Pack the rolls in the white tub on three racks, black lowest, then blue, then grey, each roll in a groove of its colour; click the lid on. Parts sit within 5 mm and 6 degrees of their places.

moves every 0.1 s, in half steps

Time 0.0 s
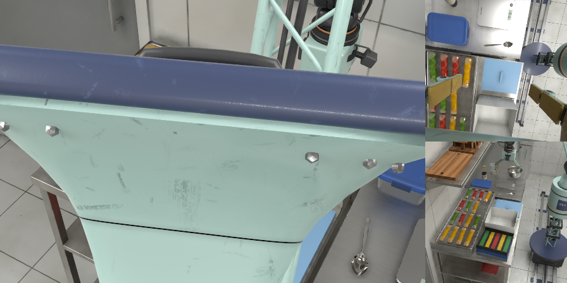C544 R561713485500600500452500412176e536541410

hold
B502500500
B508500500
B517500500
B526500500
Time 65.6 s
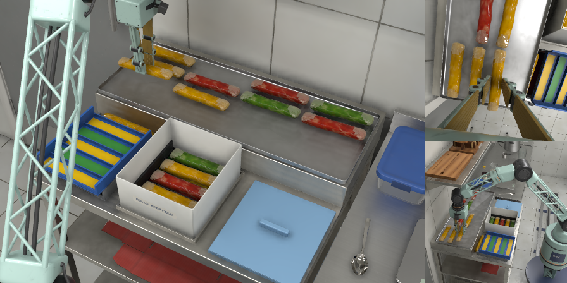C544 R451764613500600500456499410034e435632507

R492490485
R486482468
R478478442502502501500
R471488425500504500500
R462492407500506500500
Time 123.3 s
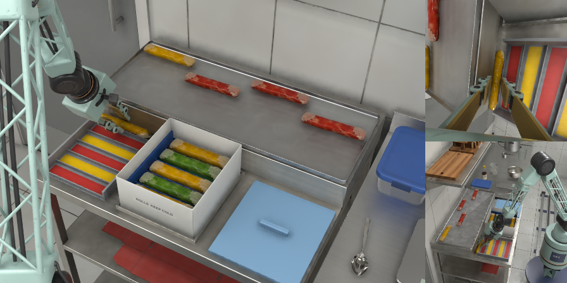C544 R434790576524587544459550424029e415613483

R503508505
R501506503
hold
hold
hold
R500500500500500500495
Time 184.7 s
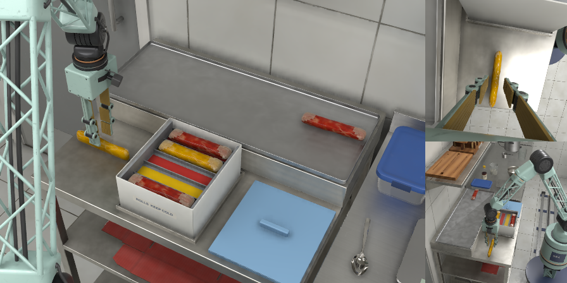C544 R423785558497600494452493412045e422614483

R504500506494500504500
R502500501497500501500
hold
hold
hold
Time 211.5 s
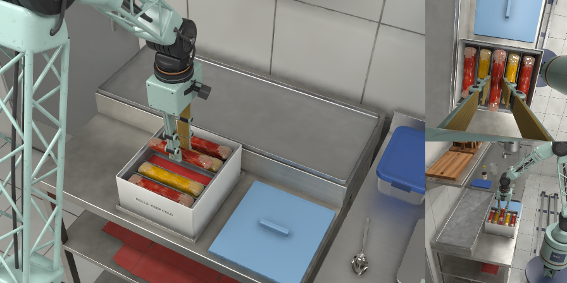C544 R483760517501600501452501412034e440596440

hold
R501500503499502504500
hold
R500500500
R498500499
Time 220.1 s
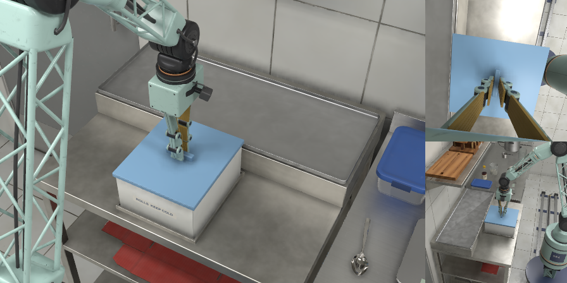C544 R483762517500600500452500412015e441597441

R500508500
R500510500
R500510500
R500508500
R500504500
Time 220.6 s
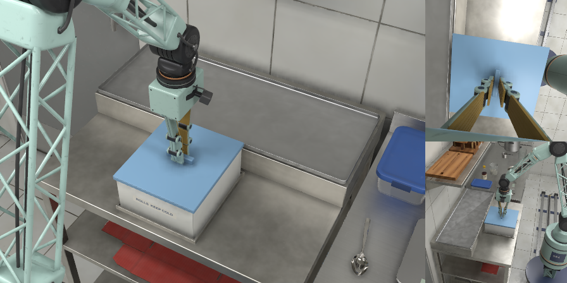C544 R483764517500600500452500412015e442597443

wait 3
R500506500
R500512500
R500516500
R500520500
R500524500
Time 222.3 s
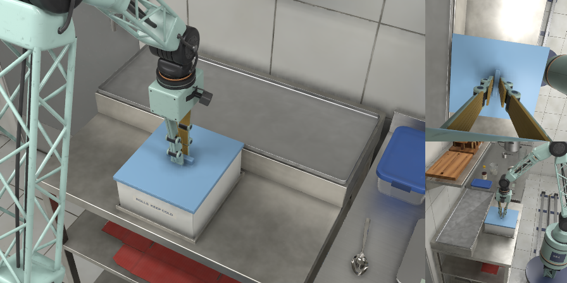C544 R483765517500600500452500412024e442598443

R500500500
R500494500500500500529
R500478500
R498456499500500500540
R494428492500500500540
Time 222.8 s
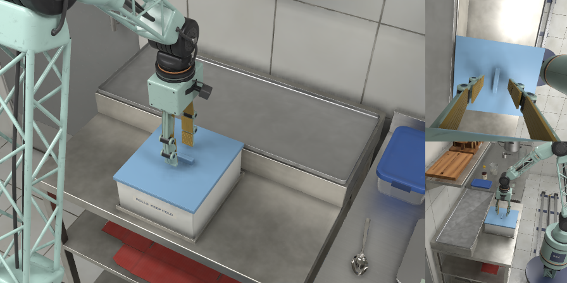C544 R482758517500600500452500412079e441596440

R492412485500500500529
R490412480
R488426479
R491446484
R494464487
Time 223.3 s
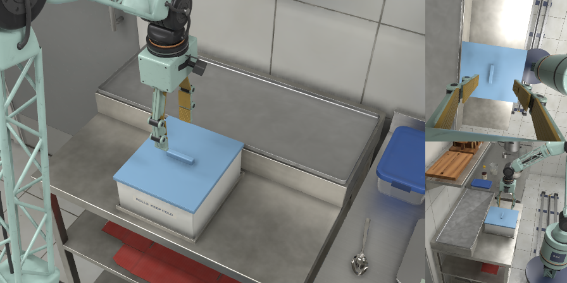C544 R480739513501600501452501412101e432592424

R497486495
R499496497
hold
hold
R500502500
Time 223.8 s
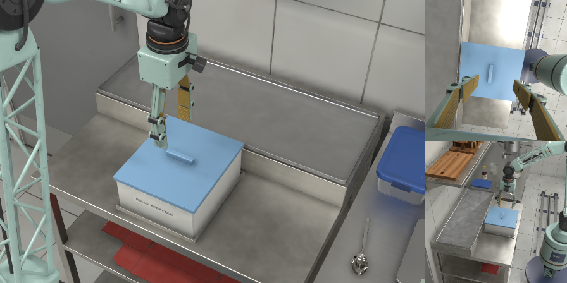C544 R480737512500600500452500412101e431592423

hold
hold
hold
hold
hold
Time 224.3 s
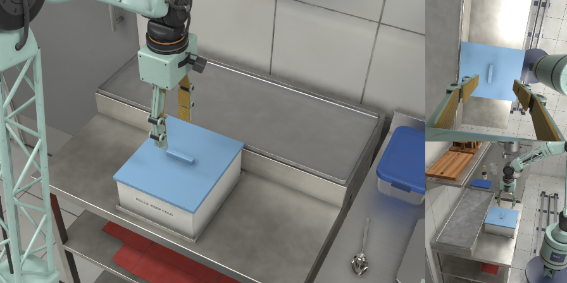C544 R480737512500600500452500412101e431592423

hold
hold
hold
hold
hold
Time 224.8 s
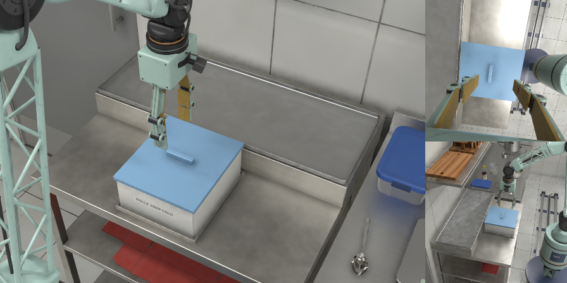C544 R480737512500600500452500412101e431592423

done
